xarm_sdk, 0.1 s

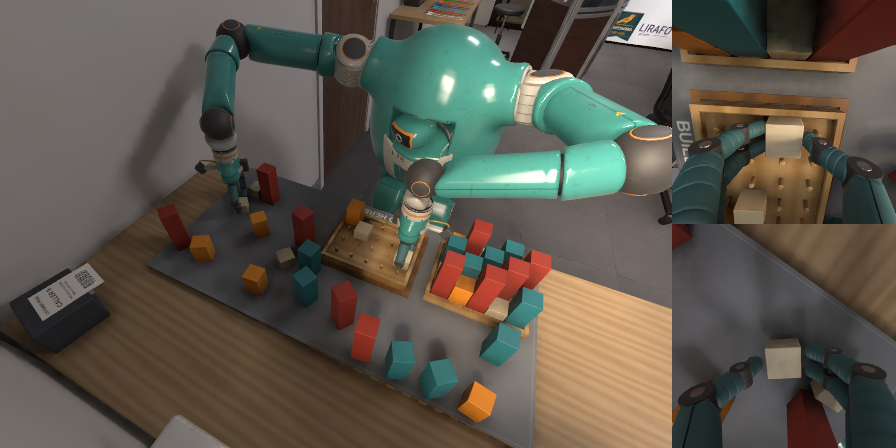R 459 -386 807, 0 0 -100, -79 -62 0, 46, tips 0 -32 145, 12 31 147, -12 31 146. L 420 87 815, -1 1 -100, 100 6 -1, 35, tips 0 26 145, 12 -26 147, -12 -26 147. Base. Camera 900 151 1406, -61 -31 -73, -48 88 2
right.set_servo_cartesian([459.4, -386.2, 807.2, 180.0, 0.2, -52.0])
right.set_gripper_position(308)
right.move_thumb(0.0, -31.9, 145.3)
right.move_index(11.5, 31.0, 146.6)
right.move_middle(-11.5, 30.9, 146.5)
left.set_servo_cartesian([419.7, 86.5, 815.1, -179.4, -0.4, 93.6])
left.set_gripper_position(239)
left.move_thumb(0.0, 26.5, 145.5)
left.move_index(11.5, -26.1, 146.8)
left.move_middle(-11.5, -26.1, 146.7)
base.move(0.0, 0.0, 0.0)

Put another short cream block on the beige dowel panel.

right.set_servo_cartesian([459.3, -386.2, 804.0, 180.0, 0.1, -52.0])
right.set_gripper_position(246)
right.move_thumb(0.0, -26.9, 145.3)
right.move_index(11.5, 25.9, 146.6)
right.move_middle(-11.5, 25.9, 146.5)
left.set_servo_cartesian([420.1, 86.9, 828.7, -179.4, -0.5, 93.6])
left.set_gripper_position(276)
left.move_thumb(0.0, 29.4, 145.5)
left.move_index(11.5, -29.5, 146.8)
left.move_middle(-11.5, -29.5, 146.7)
